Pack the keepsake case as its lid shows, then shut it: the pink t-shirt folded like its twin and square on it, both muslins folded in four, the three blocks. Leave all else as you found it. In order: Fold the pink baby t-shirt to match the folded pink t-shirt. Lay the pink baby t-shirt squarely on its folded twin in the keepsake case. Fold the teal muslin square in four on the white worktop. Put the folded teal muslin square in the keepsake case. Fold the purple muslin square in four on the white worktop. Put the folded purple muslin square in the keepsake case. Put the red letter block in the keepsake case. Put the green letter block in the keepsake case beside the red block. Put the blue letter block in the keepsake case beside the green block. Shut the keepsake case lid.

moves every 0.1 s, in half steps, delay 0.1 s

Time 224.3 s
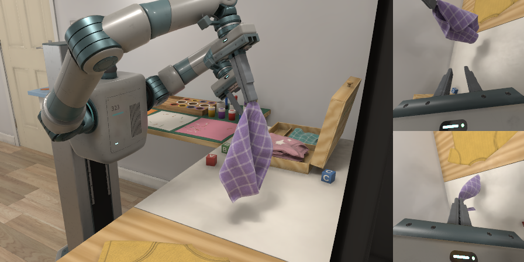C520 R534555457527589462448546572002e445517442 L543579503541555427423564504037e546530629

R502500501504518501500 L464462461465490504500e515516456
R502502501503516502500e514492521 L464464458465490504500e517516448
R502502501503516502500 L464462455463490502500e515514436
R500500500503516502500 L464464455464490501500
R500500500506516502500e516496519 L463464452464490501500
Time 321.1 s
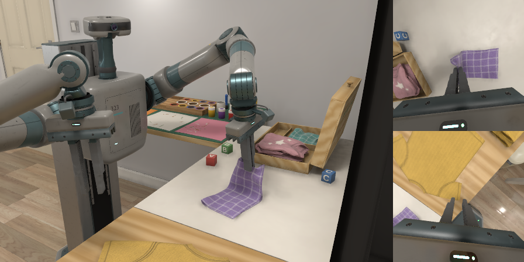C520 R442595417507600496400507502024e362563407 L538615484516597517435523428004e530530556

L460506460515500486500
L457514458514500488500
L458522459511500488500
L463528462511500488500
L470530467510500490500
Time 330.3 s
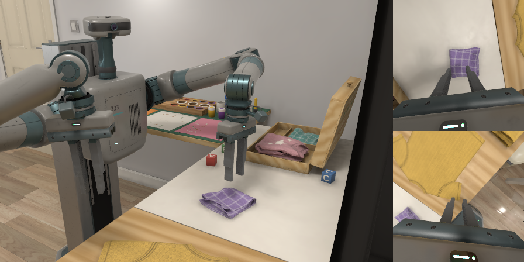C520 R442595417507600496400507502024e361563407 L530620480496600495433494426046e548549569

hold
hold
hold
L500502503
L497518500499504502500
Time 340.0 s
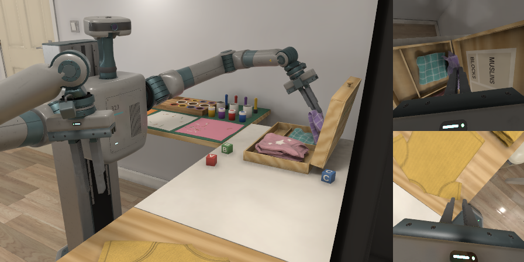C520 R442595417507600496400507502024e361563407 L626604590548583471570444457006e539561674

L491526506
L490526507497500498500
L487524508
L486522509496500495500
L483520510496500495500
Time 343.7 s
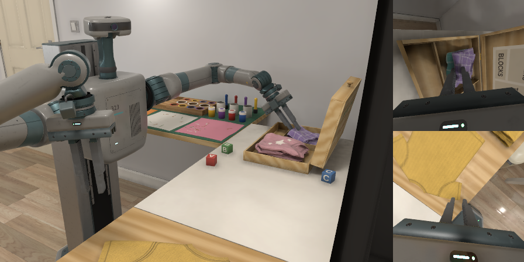C520 R442595417507600496400507502024e362563407 L608627601555577466566436460018e523579693

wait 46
L500498500500500500508
hold
L500496500
hold
L496496502
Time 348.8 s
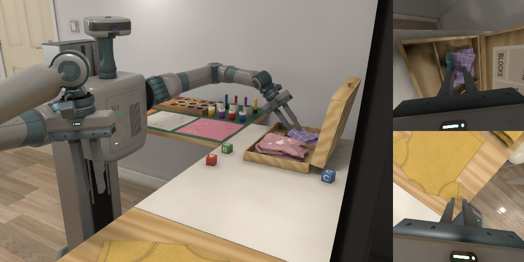C520 R442595417507600496400507502024e362563407 L609627601555577466566436460026e523579693

L492492504
L487488508
L479480512
L474474515
L474470515
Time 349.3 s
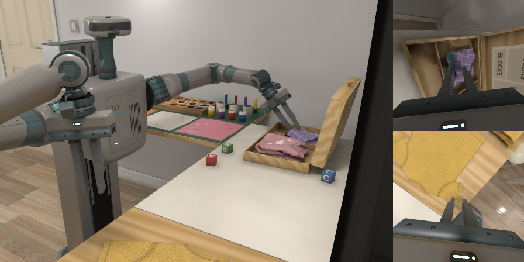C520 R442595417507600496400507502024e362563407 L606625602555577466565436460026e520580695

L478468513502500501496
L487468508505500506500
L493466502509500514495
L500466497513500522500e539454464
L502464491514500525483e550446453
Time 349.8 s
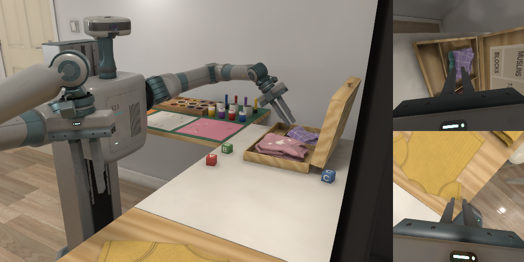C520 R442595417507600496400507502024e362563407 L603618604551580469569440458017e522577693

L506460489516500525500e552440447
L507462488515500524500e548440446
L507472490511500516500e537460458
L504484495e520480477
Le506492492
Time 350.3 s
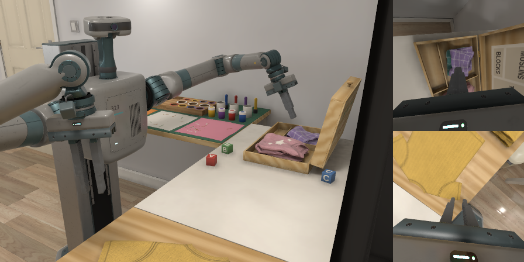C520 R442595417507600496400507502024e361563407 L605611602537590477577457453000e531567684

hold
hold
hold
hold
L508514483
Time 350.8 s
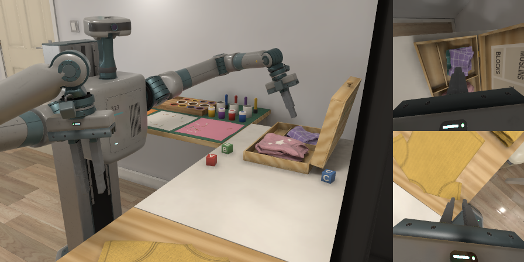C520 R442595417507600496400507502024e362564407 L605611602536590478577457453000e531567684

L516530465502500501500
L524542451
L528546446500500503500
L527546448
L527544450
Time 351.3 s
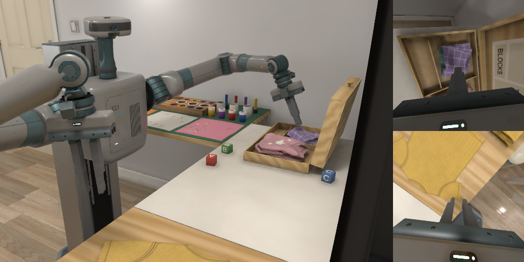C520 R442595417507600496400507502024e362564407 L610620592535591479578459453000e537564676

L519538464500500500500
L513530480
L506526492
L505524496
L505524496
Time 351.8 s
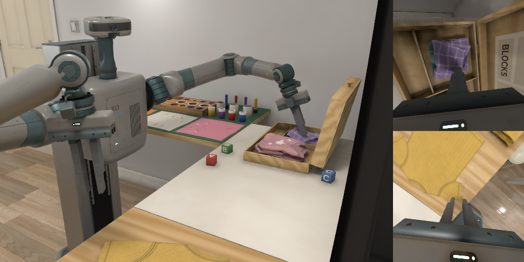C520 R442595417507600496400507502024e361564407 L613627587535591479578459453000e541565672

L505524496
L508516499
L514506501
L519500504
L520500503
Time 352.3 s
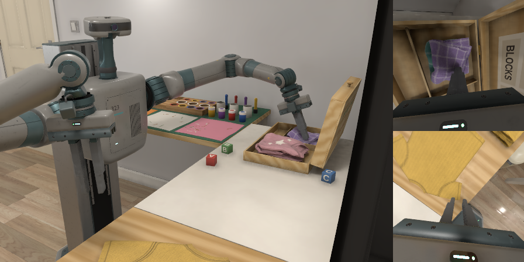C520 R442595417507600496400507502024e361564407 L616631587535591479578459453000e542566670

L522500504
L520498503
L521498506
L519498504
L521498506
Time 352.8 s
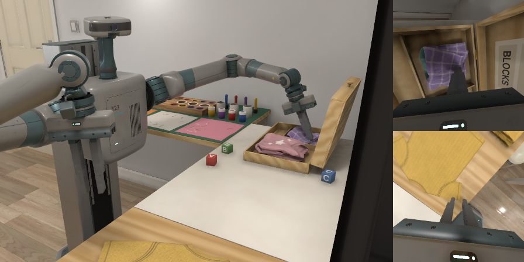C520 R442595417507600496400507502024e361564407 L621631588535591479578459453000e543566668

L519496504
L512484504
L503472502
L498464503e501484496
L492460504e498484499
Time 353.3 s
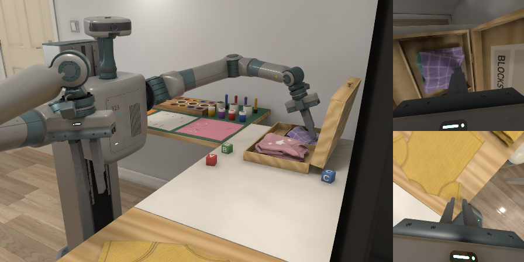C520 R442595417507600496400507502024e361564407 L623628588535591478578459453000e544565667

L478456516502500501500e488484513
L461450528
L450446537500500503500
L446444542502500504500
L445446544
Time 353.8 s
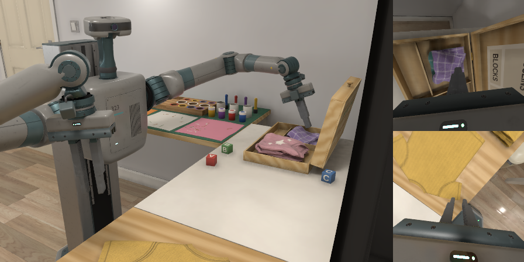C520 R442595417507600496400507502024e361564407 L616617594534592479578460452000e539563674

L447448540502500504500
L464464528
L482480514
L494494505502500501500
hold
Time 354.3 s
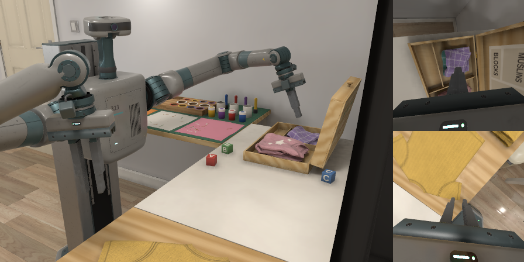C520 R442595417507600496400507502024e361564407 L609610599532592480579462452000e535563678

hold
L497498500
L502508494500500503500
L509526482504500505500
L514542471504500508500
L518550463506500509500e533486452
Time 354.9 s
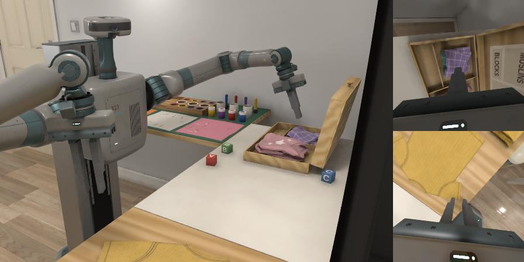C520 R442595417507600496400507502024e361564407 L610613598530593481580464451000e538563675

L518550463506500509500
L519550464506500509500
L514548471505500506500
L512540481502500504500
L506532492502500501500
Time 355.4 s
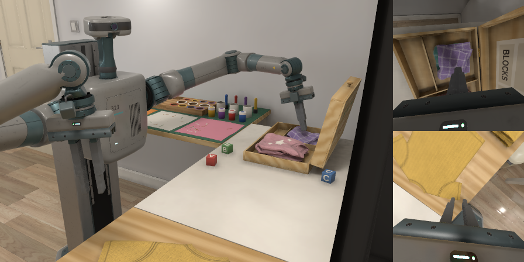C520 R442595417507600496400507502024e361563407 L614624590524596485582472450000e544561665

L504526498502500501500
L502526497
L502526497
L503522500
L508514503499500502500
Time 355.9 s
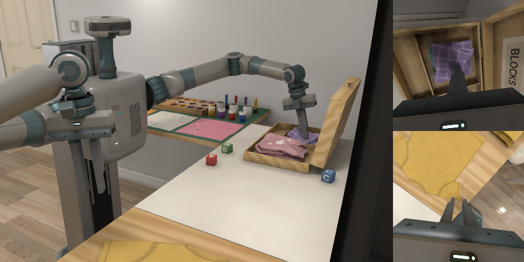C520 R442595417507600496400507502024e361563407 L615631589523596486582473450000e545563664

L511504506
L512500504
L512498504
L512498504
L512498504
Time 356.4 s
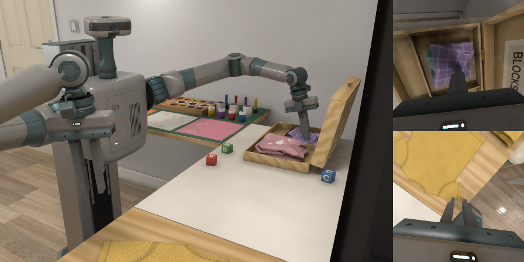C520 R442595417507600496400507502024e361563407 L618632589522596486583474450000e546564663

L512498504
L509498504
hold
hold
hold
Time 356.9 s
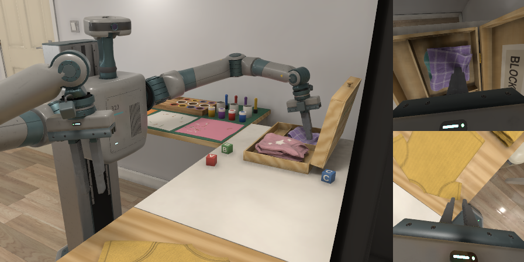C520 R442595417507600496400507502024e361563407 L620632590522596486583474450000e547564662

L497486500
L496476499
L496468499
L491468498e499482494
L474474495
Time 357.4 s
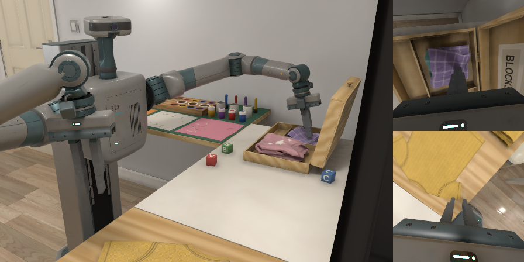C520 R442595417507600496400507502024e361563407 L619628590522596486583474450000e546562662

L454482488
L441488486
L439494484
L456506489
L475522494
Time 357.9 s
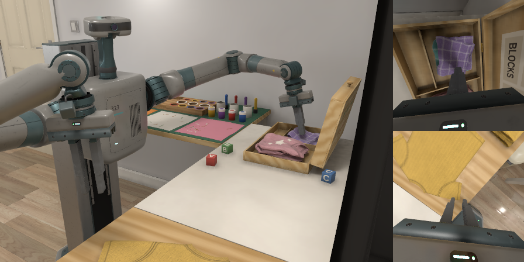C520 R442595417507600496400507502024e361564407 L609626587523596486582473450000e544561666

L491534498502500501500
L498536499
L504524498
L510510497
L514500498
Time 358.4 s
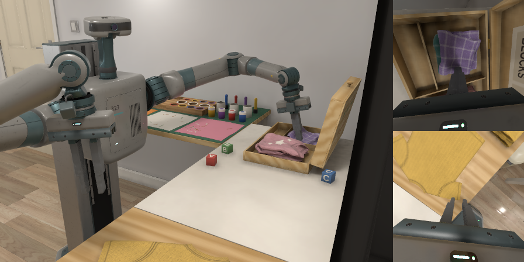C520 R442595417507600496400507502024e361564407 L609632586522597487583474450000e545563665

L517498498
L517500498
L517500498
L517498498
L517498498
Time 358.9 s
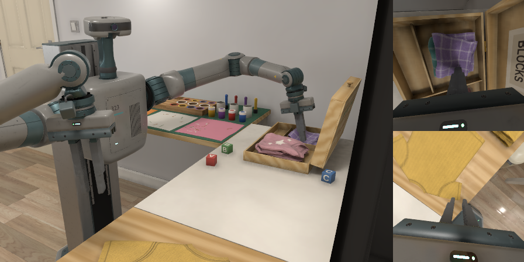C520 R442595417507600496400507502024e361564407 L613632586522597487583474450000e546563663

L517498498
L517498498
L515498496
L517498498
L517498498
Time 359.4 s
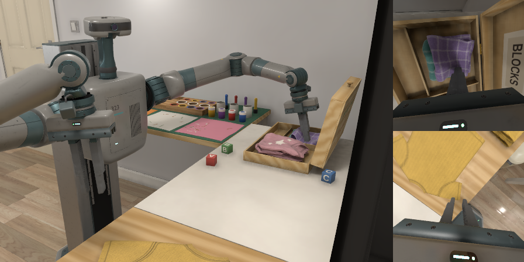C520 R442595417507600496400507502024e361564407 L616632585522597487583474450000e548563660

L517498498
hold
hold
hold
hold
L499488502e501490496
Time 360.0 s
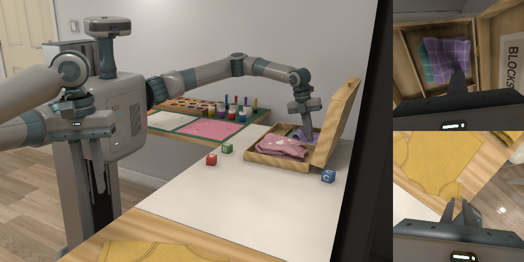C520 R442595417507600496400507502024e361564407 L619632584522597487583474450000e548563658

L499476502
L499468502
L496466502
L496464502
L495464504
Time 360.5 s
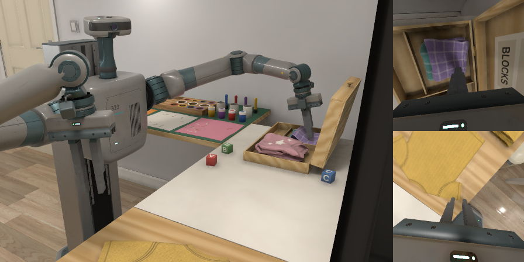C520 R442595417507600496400507502024e361563407 L619626585522597487583474450000e548560658

L491464506500504500500
L485462506501506498500
L473460512503508500500
L464460518503508500500
L452460524503510500500
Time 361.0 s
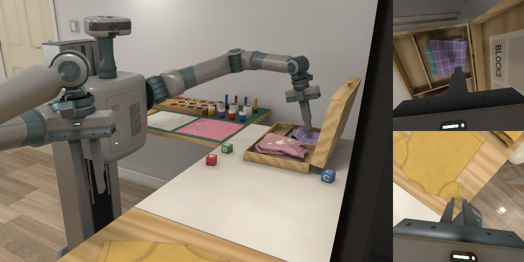C520 R442595417507600496400507502024e361563407 L615619586522597487580474446000e546558661

L443458530503510500500
L432458534502510501500e469494544
L425458536502508501500
L418458539502508501500
L417458541504508501500
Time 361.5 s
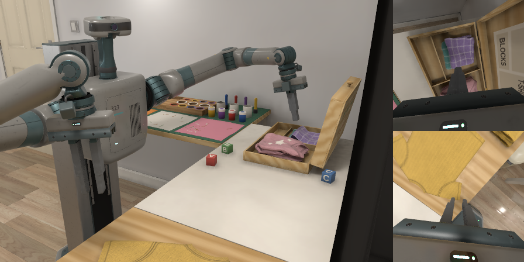C520 R442595417507600496400507502024e361564407 L601610593522597486576474441000e539558672

L440470530
L468484516
hold
hold
hold
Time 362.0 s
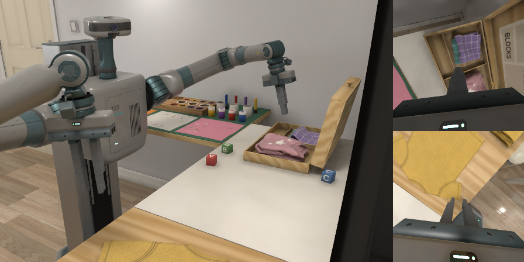C520 R442595417507600496400507502024e362564407 L593606597521597488575476438000e536559677

hold
L469494482503514502500
L438490463506526505518
L415486447509536504500e510472477
L408488443511538506515
L409490442511540506500
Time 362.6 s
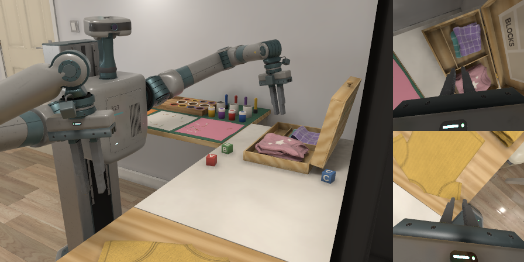C520 R442595417507600496400507502024e362563407 L583605591517598488565480427028e537555674

L409494442511540506509
L409496442511538506500
L407496441511538506509e520462450
L407498441510538507500e520460443
L408498439510538507500e520460440
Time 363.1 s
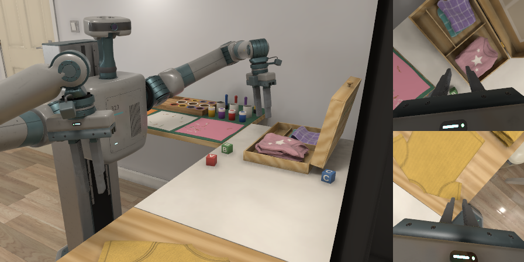C520 R442595417507600496400507502024e362563407 L563604578511599493542489410045e541548664

L408502439508540506500e521466438
L408506439506540505504e521468436
L408512439504540505500e520472433
L408518439504540505500e521474428
L408526436504540505500
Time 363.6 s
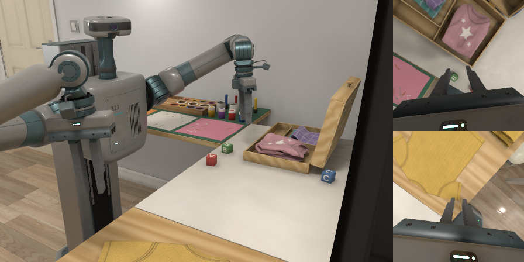C520 R442595417507600496400507502024e361563407 L544605564506600496513496401049e545540650

L408532436504540505505
L406540435504540505500
L408542436504540505500
L408546436504540505500e521492388
L413546440504538505500e517494390
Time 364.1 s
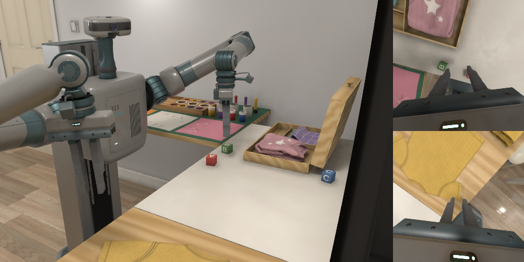C520 R442595417507600496400507502024e361563407 L524613550503600499483500401054e550537628

L437532458501528506500
L466516479500514503503
hold
hold
hold
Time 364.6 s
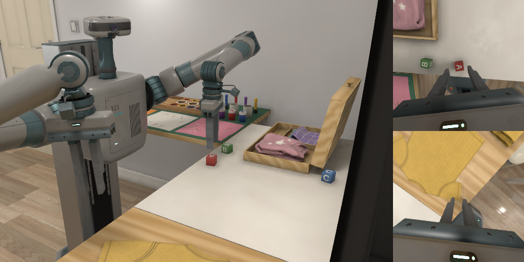C520 R442595417507600496400507502024e361563407 L514619543500600501468501405057e551536617

hold
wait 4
L500500503
L502500504
hold
hold
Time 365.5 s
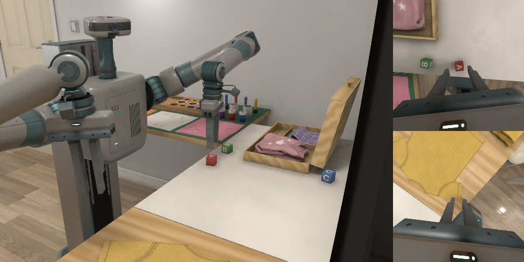C520 R442595417507600496400507502024e361563407 L514619543500600500469500405057e551537618

hold
hold
L499520502498502499497
L499540502498502499496
L499556502499502502500
L499558502499504502500
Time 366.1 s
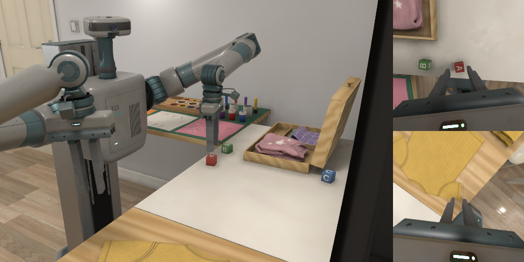C520 R442595417507600496400507502024e361563407 L514624543500600500468500405053e553540617

L496560502
L496556502500504500500
L497538500e508518486
L499518502
hold
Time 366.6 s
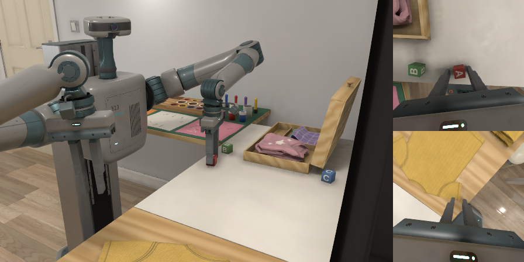C520 R442595417507600496400507502024e361564407 L514635542500600500466500406053e555545614

L500500503498500499460
L500498503500500500460
L500498503500500500460
L499498502500500500490
L499500502500500500490
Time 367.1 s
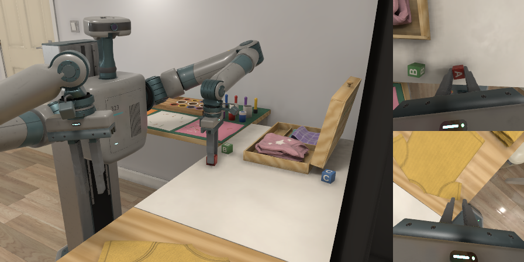C520 R442595417507600496400507502024e361564407 L514635543500600500466500406033e555545614

L499500502500500500490
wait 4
L502470504
L504444505500502500500
L507430508498504499500
L507436510
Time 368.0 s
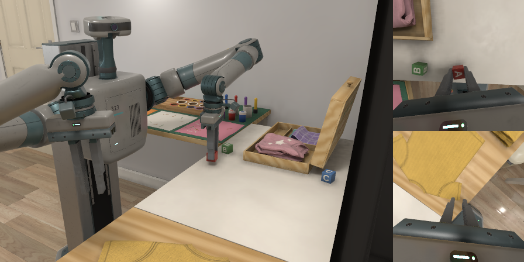C520 R442595417507600496400507502024e361564407 L514628543500600500465500406033e554542616

L515450516500504500500
L522460524500504500500
L534470535500504500500
L542474544500504500500e492504567
L552476557500504500500
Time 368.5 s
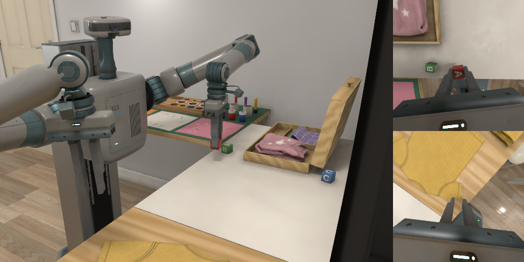C520 R442595417507600496400507502024e361564407 L520619548500600499462500408033e552540627

L561478566500504500500
L569480574500504500500
L576482579501504498500
L579484584501504498500e477534598
L583486587501504498500e473534592
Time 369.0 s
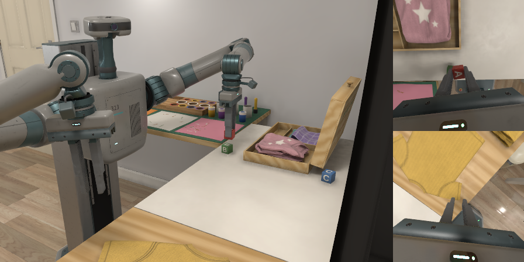C520 R442595417507600496400507502024e361563407 L535615564500600499459499409033e548547648

L583488587501504498500e471536588
L583490587501504498500e472538581
L581492583501504498500
L577494580501504498500
L575498576501504498500
